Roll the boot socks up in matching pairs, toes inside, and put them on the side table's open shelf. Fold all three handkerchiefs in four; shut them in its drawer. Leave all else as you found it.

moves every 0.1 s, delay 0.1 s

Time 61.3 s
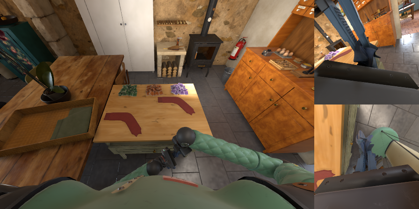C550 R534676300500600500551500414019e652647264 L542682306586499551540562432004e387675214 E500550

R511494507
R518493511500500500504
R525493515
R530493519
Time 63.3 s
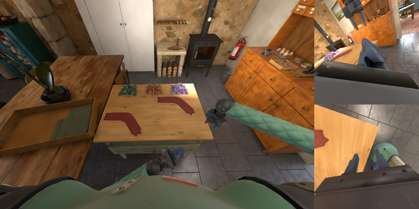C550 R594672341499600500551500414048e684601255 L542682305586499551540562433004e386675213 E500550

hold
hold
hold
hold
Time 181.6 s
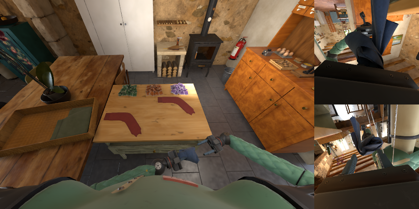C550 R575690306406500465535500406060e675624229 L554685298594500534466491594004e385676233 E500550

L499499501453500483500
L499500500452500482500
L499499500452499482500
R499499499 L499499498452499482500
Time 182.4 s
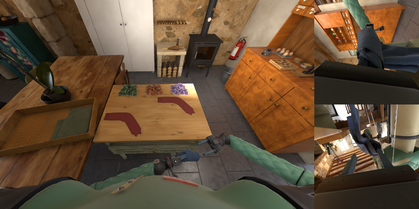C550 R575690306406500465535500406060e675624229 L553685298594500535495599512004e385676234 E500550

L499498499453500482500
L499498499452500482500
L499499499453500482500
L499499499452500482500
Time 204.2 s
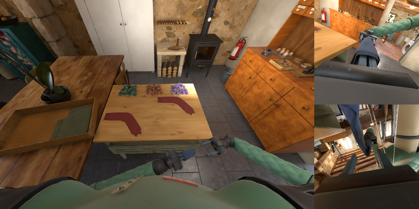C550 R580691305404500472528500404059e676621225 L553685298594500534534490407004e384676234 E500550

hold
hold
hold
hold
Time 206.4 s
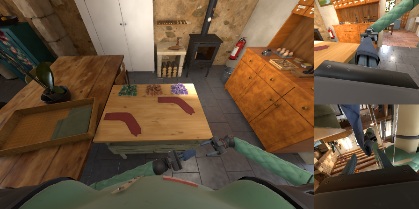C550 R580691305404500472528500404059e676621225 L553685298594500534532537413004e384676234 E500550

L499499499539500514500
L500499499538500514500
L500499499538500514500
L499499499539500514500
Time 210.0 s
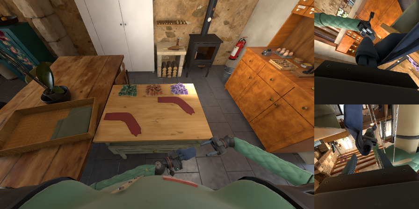C550 R580691305404500472528499404059e676621225 L553687298594501534469544584003e385676233 E500550

L495525501500499505500
L493532504500499506500
L492537503500499506500
L491539503501499507500
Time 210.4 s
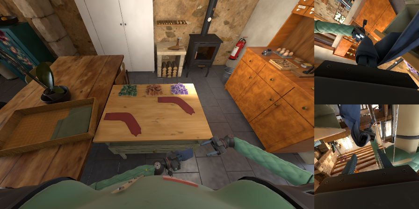C550 R580691305404500472528499404059e677621225 L551700300593508535465542584003e385676233 E500550

L491540502501499508500
L490538502502500508500
L489539502503500508500
L488539501503500508500
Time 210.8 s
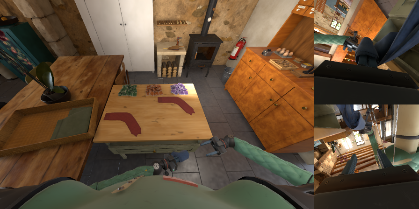C550 R580691305404500472528500404059e676621225 L548715301592517536460536584003e384676235 E500550

L487539500504500508500
L486538501505501509500
L486537500505501509500
L483538502505501510500
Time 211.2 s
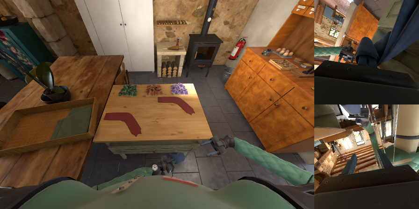C550 R580691305404500472528500404059e676621226 L543731302589526537457526587003e386677231 E500550

R499499500 L484538499505501509500e497499514
L484533501506502509500e500500506
L487529498505502508500e501501502
L490520499504501505500e501499508
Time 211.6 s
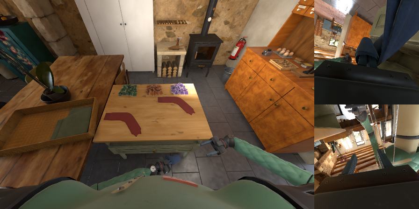C550 R580691305404500472528500404059e677621225 L537746302586534537457513589003e385676233 E500550

L494513498502501503500e500501506
Le499500507
L498502500501500501500
Le501500503
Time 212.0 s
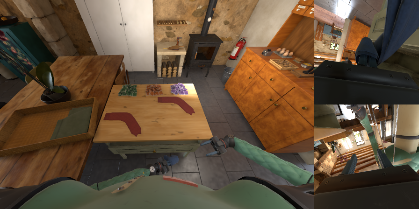C550 R580691305404500472528500404059e677621225 L535751302585537537457509590003e384676236 E500550

hold
hold
hold
L499499500508503503500
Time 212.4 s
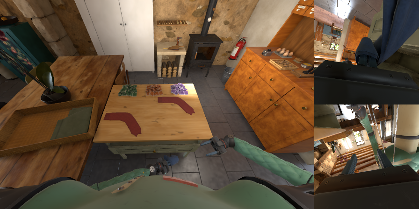C550 R580691305404500472528500404059e676621225 L535751302585537537457509590003e385676234 E500550

L499499500516507507500
L499499499525511511500e499500505
L499499500532514514500e501501502
L499499499535515515500e502501500
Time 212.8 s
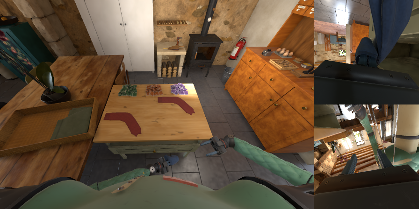C550 R580691305404500472528499404059e676621225 L535751302585537537469478593003e384676235 E500550

L499499500536516515500
L499499499536516515500e507503486
L499500500535515516500e511505475
L499499497541517518500
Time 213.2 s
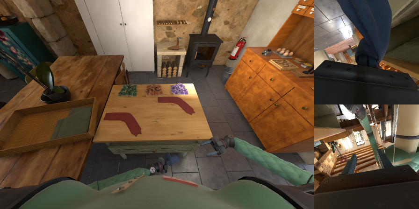C550 R580691305404500472528499404059e677621225 L535751301585537537503426568003e386676232 E500550

L499499499537516516500
L499500501528513512500
L499500500520509508500
L499499500511505505500
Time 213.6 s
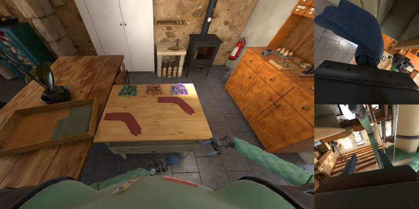C550 R580691305404500472528500404059e676621226 L535751302585537537527408530003e384676236 E500550

hold
L500498498501500500500
hold
L499499500
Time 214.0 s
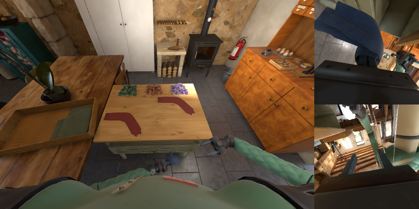C550 R580691305404500472528500404059e676621226 L535751302585537537530407524003e385676235 E500550

hold
hold
R499501499
R498505498500501500504
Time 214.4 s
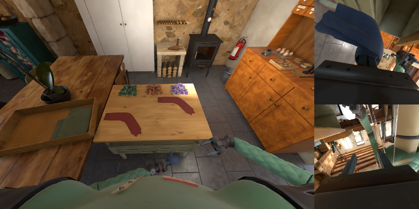C550 R580691305404500472528500404059e676621225 L535751302585537537530408524003e384676235 E500550

R495512497500503500500
R493520496501504500504
R492527495501505500500
R490532495500506500504
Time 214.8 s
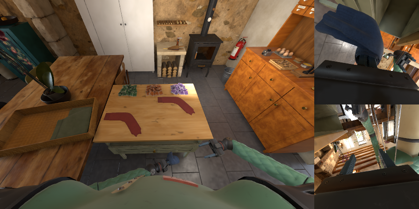C550 R577700304403500478522500403067e673627223 L535751302585537537530408524003e384676235 E500550

R490533496500505499500
R490533497500504499500
R490535498500504500500
R489535499500503500505
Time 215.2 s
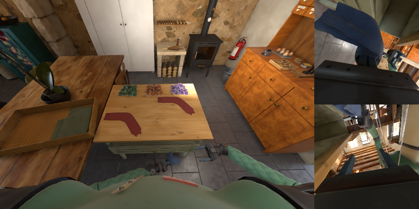C550 R574713303401500483517500401071e667634221 L535751302585537537530408524003e385676236 E500550

R489535499
R489534499501500499503
R488534500e480523511
R488533502
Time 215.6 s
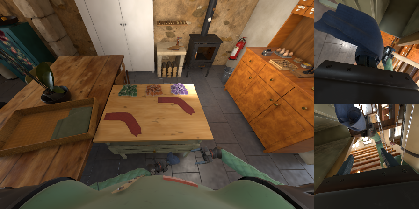C550 R569730303401500485515500401079e656647223 L535751302585537537530408524003e385676235 E500550

R486533502500499499500
R484532502
R483531504500499500500
R483530505500499499500
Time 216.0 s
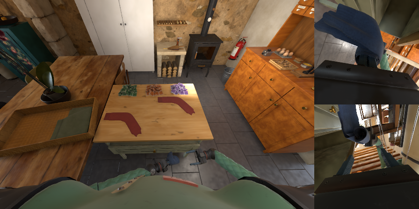C550 R564743304401500484516500401079e648655226 L535751302585537537530408524003e385676235 E500550

R483527504500498499500
R485522503
R489516503
R493510501
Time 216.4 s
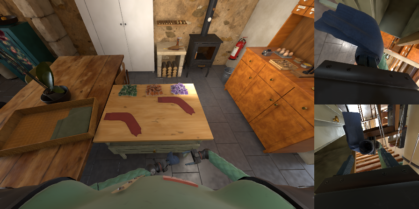C550 R557755306402500482518500402079e638663232 L535751302585537537530408524003e385676235 E500550

R497504500
hold
hold
R499498500500499500500
hold
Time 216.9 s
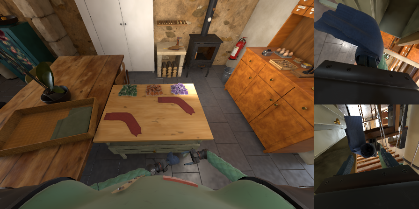C550 R556757307402500482518500402079e635665234 L535751302585537537530407524003e385676235 E500550

L499499499504502502500
L499499499512505505500
R500499499 L500499499521509509500
L499499500529513513500
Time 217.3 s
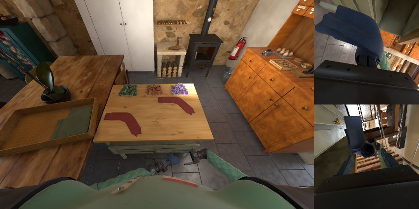C550 R556756307402500481519500402079e635665234 L535751302585537537535407511003e385676235 E500550

L499499500534515515500
L499499499535515515500
L500498499536515515500
L500498499536515515500
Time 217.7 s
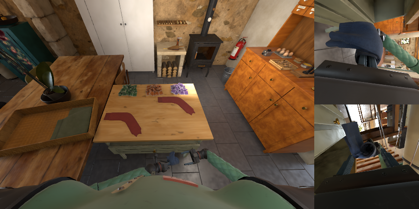C550 R556757307402500481519500402079e635665234 L535751302585537537551425458003e385676234 E500550

L499499500531514514500
L499499500524511511500
L499499499515506507500
L500499499508503503500
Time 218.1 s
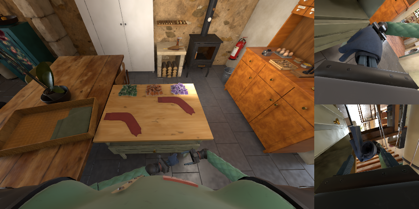C550 R556757307402500481519500402079e635665234 L535751302585537537551460424003e385676234 E500550

hold
L499498500500500500500
hold
L499499499
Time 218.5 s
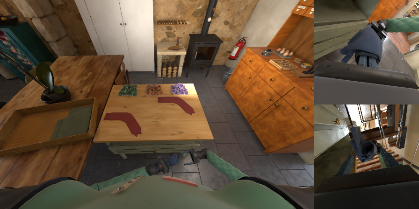C550 R556757307402500481519500402079e635665234 L535751302585537537550463422003e385676234 E500550

hold
hold
hold
hold
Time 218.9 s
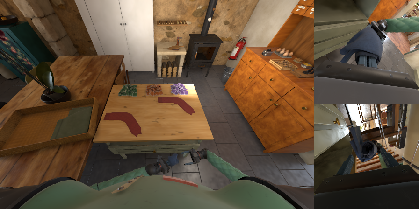C550 R556757307402500481519500402079e635665234 L535751302585537537550463422003e385676234 E500550

hold
hold
hold
hold
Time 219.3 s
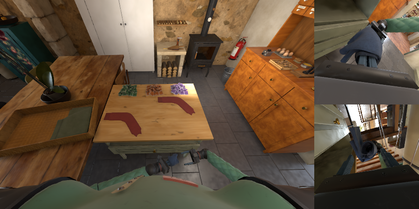C550 R556757307402500481519500402079e635665234 L535751302585537537550463422003e385676234 E500550

hold
hold
hold
hold
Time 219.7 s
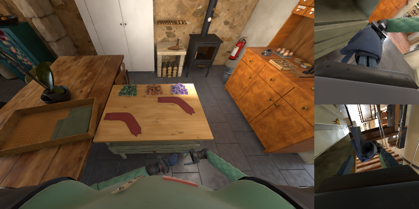C550 R556757307402500481519500402079e635665234 L535751302585537537550463422003e385676234 E500550

hold
R498499499500500501503 L500498499
R497499498500500502508 L500498498499501499500
R496499496499499505500 L501499496498501499500
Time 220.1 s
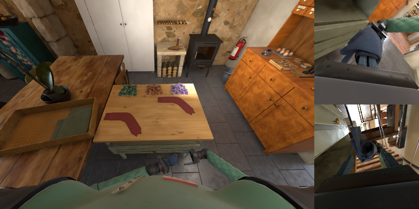C550 R556757307402499481519500402081e634666234 L535751301585537537550462422003e385676235 E500550

R494499495498498507508 L501499495496501498500
R492499494498498510500 L501498492495502498500
R491499493498497512507 L501498492495503497500
R490499492497497513500 L502498491494503497500
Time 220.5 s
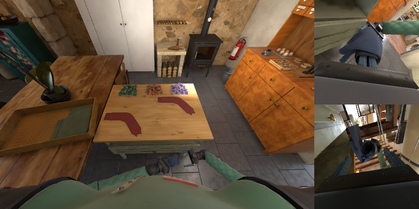C550 R553757304403486479521500402102e627670237 L536751299587537533547456424003e383675241 E500550

R491499493497497512506 L501498492494503497500
R492499493497497511500e479509514 L501498492495503498500
R494499495498498508500 L501498493496502498500
R495499496499499506500 L501498495497501498500
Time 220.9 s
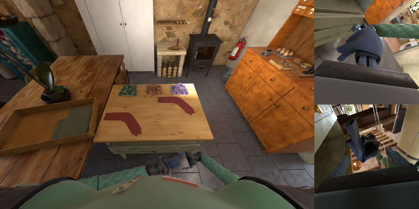C550 R551757302407470477525500403108e620673241 L537751296589536527543449426003e381673247 E500550

R497499497500499504500 L500498497498501499500
hold
hold
hold
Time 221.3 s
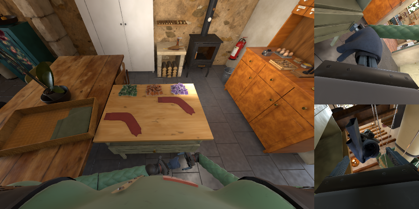C550 R550757301410464475526500403108e617675243 L537750295590536525542446427003e381672250 E500550

hold
hold
hold
hold
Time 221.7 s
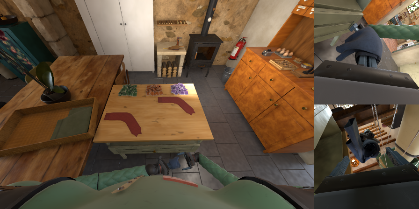C550 R549757301410464475526500403108e617675243 L537750295590536525542446427003e381672251 E500550

hold
hold
hold
hold
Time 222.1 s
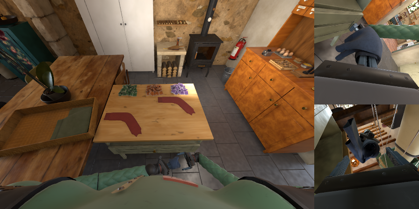C550 R549757301410464475526500403108e617675243 L537750295590536525542446427003e381672250 E500550

hold
hold
R498498499
R496498499
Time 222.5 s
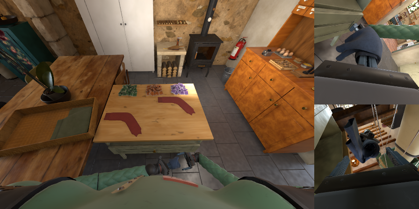C550 R549757301410464475526500403108e617675243 L537750295590536525542446427003e381672250 E500550

R493497498
R490495497
R488494496
R487494496499500500500
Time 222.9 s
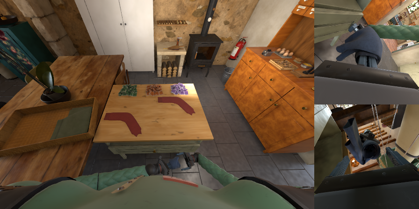C550 R546756300410464475526500404108e617675240 L537750295590536525542446427003e381672250 E500550

R486494496
R487494495
R488494496498499499500
R490495496496498498500
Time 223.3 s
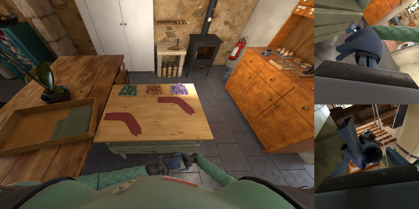C550 R541754298410464476526499404108e617675238 L537750295590536525542446427003e381672251 E500550

R492496497494497498500
R494498497491497498495
R496498498489496497500
R498499497487495496492
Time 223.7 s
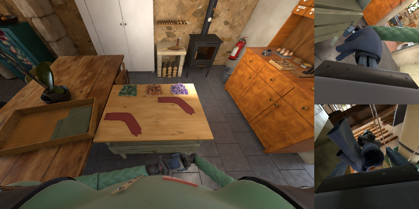C550 R538753298410464475530490405108e617675237 L537750295590536525542446427003e381672251 E500550

R500499498486494496500
R500499498485494496494e504498507
R500499498485494496500
R500500497485494495494
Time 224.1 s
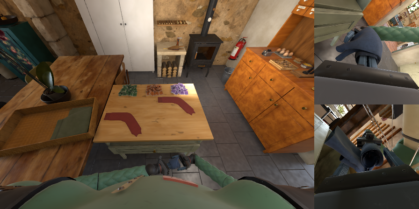C550 R538753297410464475537466414094e619674239 L537750295590536525542446427003e381673251 E500550

R500499498486494495500
R500499498486494496493
R499499498485495496500
R499499498485495496490
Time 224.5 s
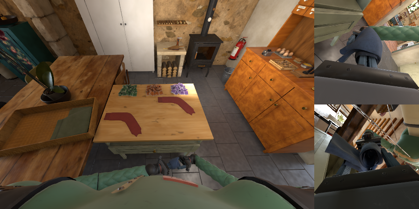C550 R538753296410464475542446427081e620673240 L537750295590536525542446427003e381673251 E500550

R500498498485494496490
R500498498486494496490
R500499498487495496490
R500499499489496497490e504498507
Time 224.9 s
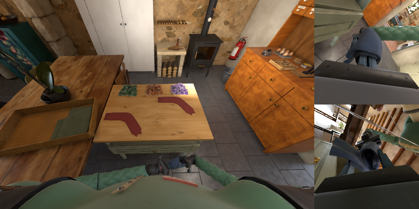C550 R538753295410464475543430443062e621673241 L537750295590536525542446427003e381672251 E500550

R500499499493497498490
R499499499496498498503
hold
R499499500
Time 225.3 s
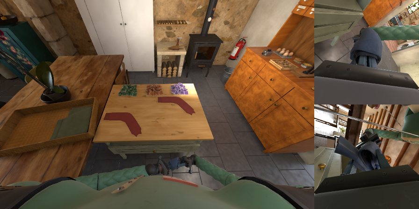C550 R538753295410464475544423454052e623672242 L537750295590536525542446427003e381673250 E500550

hold
L500499499
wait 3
R499499500500500500490
R499499500500500500490
R499499499500500500490
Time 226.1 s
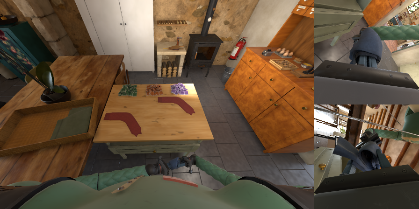C550 R538753295410464475544423454048e623672243 L537750295590536525542446427003e381673250 E500550

R499499500500500499492
hold
hold
R497499500499500500490
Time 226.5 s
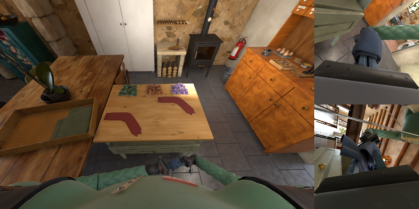C550 R538753295410464475544423454039e623672243 L537751295590537525543446427003e381673250 E500550

R497499500499501499490
R496499500500501499492
hold
hold
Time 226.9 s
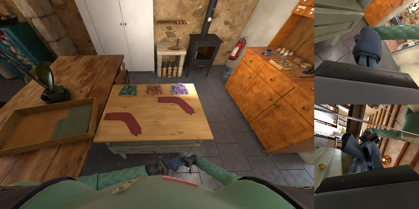C550 R539753295410464475544423454031e623672243 L537751295590537525543446427003e380672250 E500550

hold
R496499499500500499490
R496499499500500499490
R496498499500500500491
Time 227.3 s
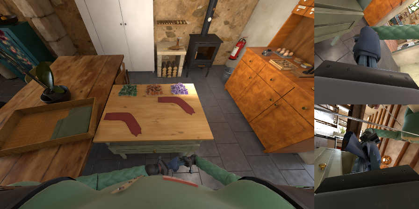C550 R539753295410464475544423454019e623672243 L536751295590537525542446427003e380672250 E500550

R496498499500500500491
R496499499500500499491
hold
R496498499500500499492
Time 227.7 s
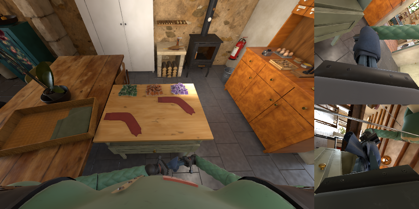C550 R539753295410464475544423454016e623672243 L536751295590537525542446428003e380672250 E500550

R496498499500500500492
hold
R495499499
R495499499499500499500
